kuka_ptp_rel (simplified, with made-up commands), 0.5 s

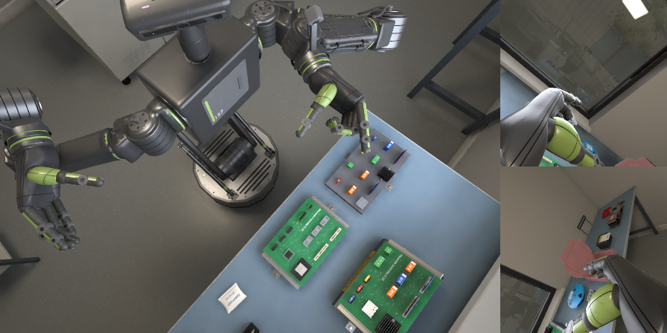R joints 104 125 -13 136 107 -93 130, 172 -399 423, 95 26 -18, 23 -95 -19, 96, tips 15 -12 123, 21 106 124, 4 106 125, -13 107 122, -28 104 102. L joints 94 32 -53 136 -142 87 -28, 407 -12 401, 43 -90 -10, -90 -43 -3, 72, tips 15 12 123, 16 -105 124, 6 -44 79, -10 -40 77, -21 -38 76. Torso joints 338. Base. Camera 433 -226 842, -23 17 -96, 74 67 -6

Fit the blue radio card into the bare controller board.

R: PTP_REL {A1 -2.89, A2 -1.64, A3 0.38, A4 -1.20, A5 0.11, A6 0.47, A7 -0.52}
L: PTP_REL {A1 -0.24, A2 0.55, A3 -0.51, A4 -0.67, A5 0.69, A6 -0.79, A7 -1.54}
L: GRIP(52.2)
L: SET_thumb({thumb_x 0.1, thumb_y -11.7, thumb_z 0.9})
L: SET_index({index_x -0.3, index_y 17.4, index_z 0.6})
L: SET_middle({middle_x -0.1, middle_y -0.2, middle_z -1.1})
L: SET_ring({ring_x 1.4, ring_y 0.7, ring_z -3.2})
L: SET_little({little_x -0.4, little_y -0.7, little_z -3.7})
